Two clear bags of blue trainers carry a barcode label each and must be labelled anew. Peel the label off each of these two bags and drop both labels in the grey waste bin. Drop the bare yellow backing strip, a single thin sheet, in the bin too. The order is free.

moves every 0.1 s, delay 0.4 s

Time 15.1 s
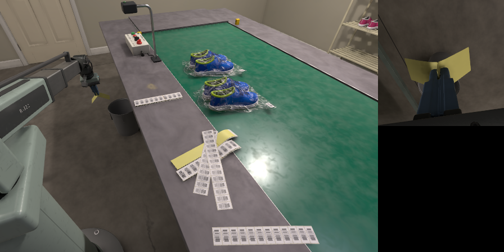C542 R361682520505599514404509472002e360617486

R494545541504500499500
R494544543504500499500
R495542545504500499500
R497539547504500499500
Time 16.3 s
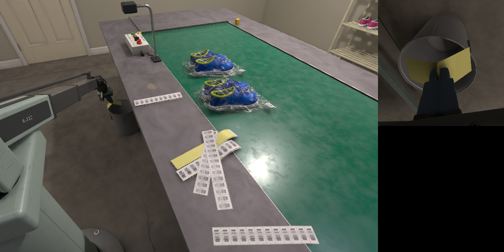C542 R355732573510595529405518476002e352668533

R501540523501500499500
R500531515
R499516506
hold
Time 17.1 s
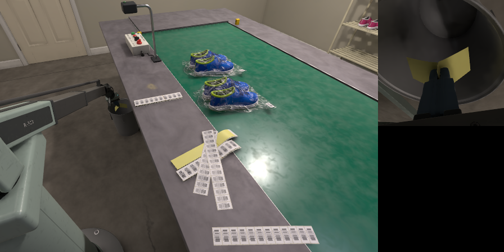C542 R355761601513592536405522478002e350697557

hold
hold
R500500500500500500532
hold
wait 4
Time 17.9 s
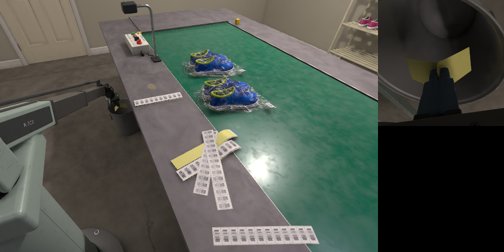C542 R355761600513592536405522478002e350697557

hold
hold
hold
hold
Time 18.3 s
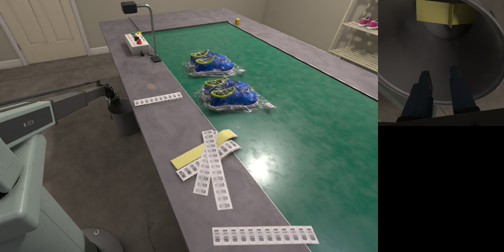C542 R355761600513592536405522478031e350697557

hold
R500489486499500501492
R500475469498500501500
R501460450496499501500
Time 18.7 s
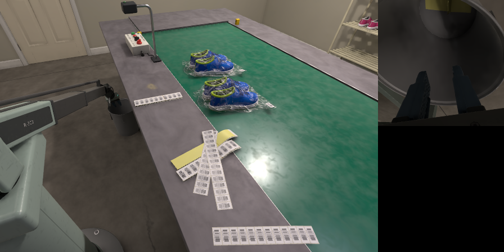C542 R355761600513592536405522478034e350697557

R501452439495499501500
R501446434495500501500
R500446434495500501500
R502443433495499501500
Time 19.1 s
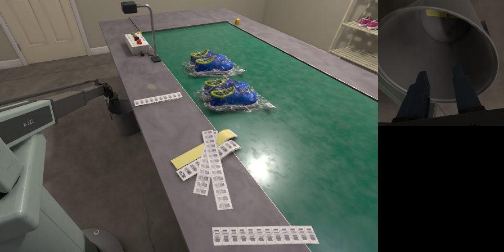C542 R355754592512593534405520477034e351692552

R503441435495499501500
R505441440495500501500
R506438442495500501500
R508435443495500502500
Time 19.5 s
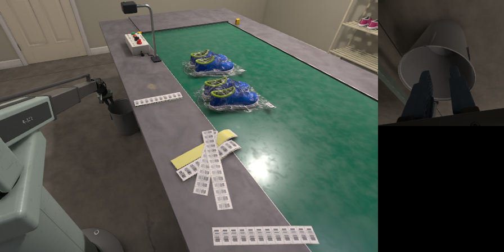C542 R356732565510596528405517475026e352670529

R508434446495499502500
R510433448495499501500
R511431448495499501500
R511433450495500502500
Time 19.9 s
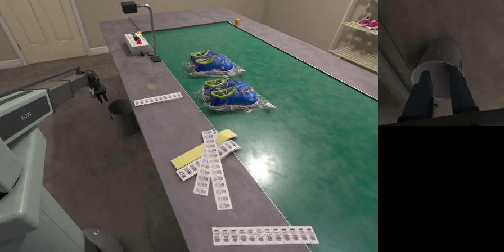C542 R358706539508597521405514474026e354646506

R511432450495500502500
R511432450495500501500
R511431450495499501500
R512433451496499502500
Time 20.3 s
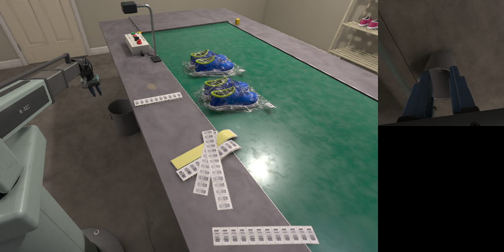C542 R362678517506599515405510472026e359619486

R515431449496500502500
R523434450495500501500
R533439454495499501500
R547445457496499501500
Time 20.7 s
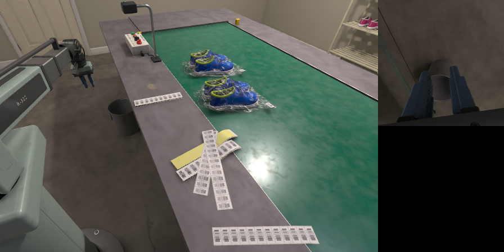C542 R365653499503600509405506471026e364594469

R558454461497498501500
R569466468498498500500
R578475473498498500500
R583484480
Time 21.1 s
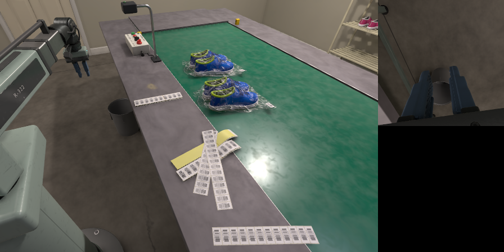C542 R377622476501600503405501469026e373571452

R585490484500498499500
R589494486500498499500
R587495487500498499500
R588495487
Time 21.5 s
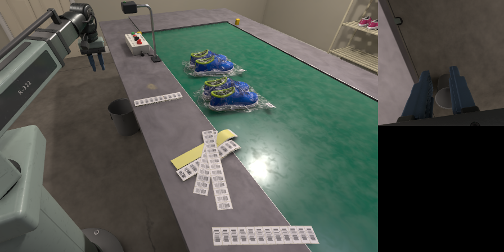C542 R401610464499600500406499467026e396558439

R587496487500499499500
R586498487
R588500486
R590500486
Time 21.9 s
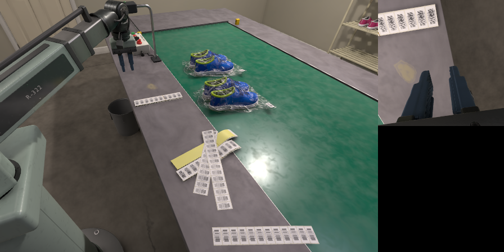C542 R440606456499600500407499464026e426555435

R589501486
R589501486
R589501486
R589500486
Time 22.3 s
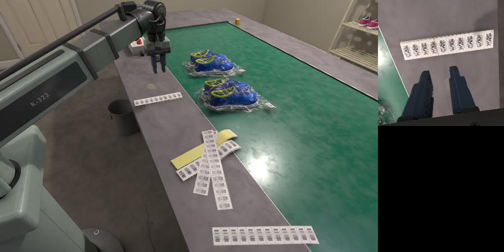C542 R475605449499600501407499464026e456553431

R588500486
R588501485
R588501485
R586501485
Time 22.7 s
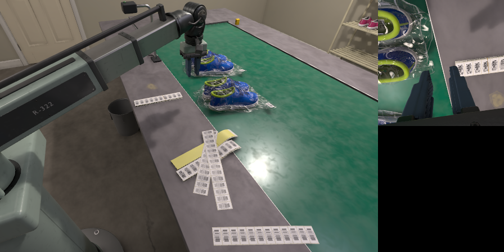C542 R506605444499600501407499464026e488553427

R587502485
R584506486
R582511486
R568513488
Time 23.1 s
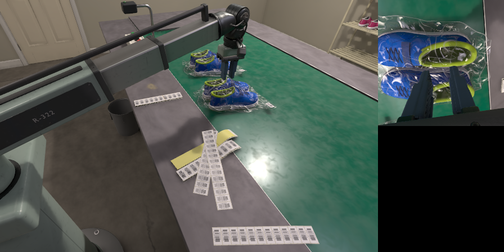C542 R546605437499600500407499464026e521552423

R550512491
R527508495
hold
hold
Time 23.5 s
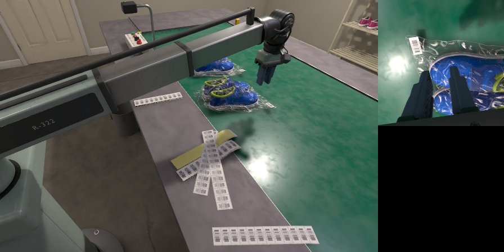C542 R580608430499600500407499464026e555554419

hold
hold
hold
R500500501
